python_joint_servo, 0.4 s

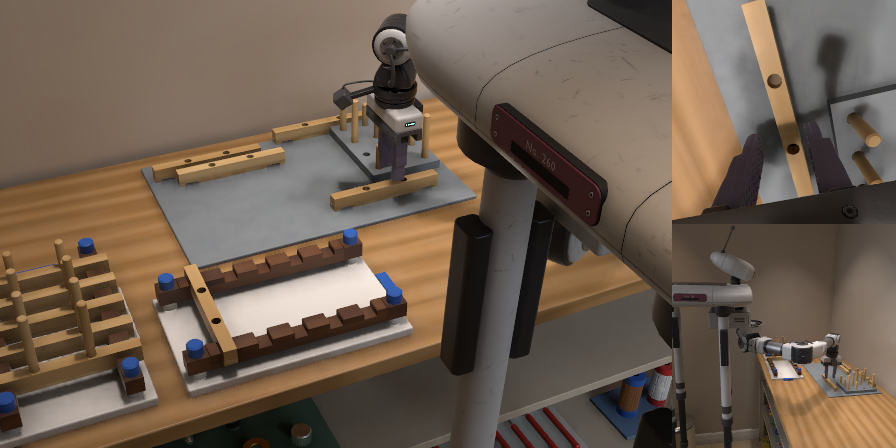R joints 60 94 -90 111 -87 88 -39, 705 -34 66, 0 0 -100, 100 0 0, 36. Torso joints 655. Base. Camera -467 563 855, 76 -32 -57, -39 -92 0
arm.servo_j([1.042, 1.632, -1.577, 1.933, -1.511, 1.541, -0.685])
arm.gripper.move(0.036)
torso.move(0.655)
base.move(0.000, 0.000, 0.000)

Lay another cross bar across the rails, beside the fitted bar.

arm.servo_j([1.044, 1.621, -1.596, 1.920, -1.531, 1.528, -0.715])
